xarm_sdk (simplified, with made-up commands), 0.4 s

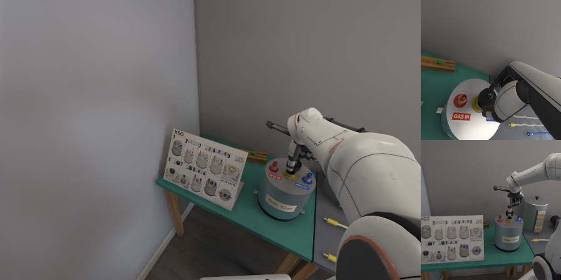R 510 -218 280, 2 -2 -100, 65 -76 3, 32, tips 21 29 176, 21 101 178, 9 64 89, -15 61 79, -31 59 72. Base. Camera 26 153 787, 79 -3 -61, -4 -100 0
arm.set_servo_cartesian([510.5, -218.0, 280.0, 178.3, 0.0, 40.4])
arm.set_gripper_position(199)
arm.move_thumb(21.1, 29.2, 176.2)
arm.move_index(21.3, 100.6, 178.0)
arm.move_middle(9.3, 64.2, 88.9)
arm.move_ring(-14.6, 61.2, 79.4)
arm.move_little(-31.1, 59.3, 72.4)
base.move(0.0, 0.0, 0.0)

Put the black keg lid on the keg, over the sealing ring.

arm.set_servo_cartesian([505.4, -212.3, 263.8, 179.3, -0.2, 41.5])
arm.set_gripper_position(105)
arm.move_thumb(22.5, 41.3, 174.3)
arm.move_index(22.6, 88.7, 175.9)
arm.move_middle(9.4, 64.2, 88.8)
arm.move_ring(-14.9, 61.7, 79.0)
arm.move_little(-30.5, 59.3, 72.4)
base.move(0.1, 0.2, 0.0)
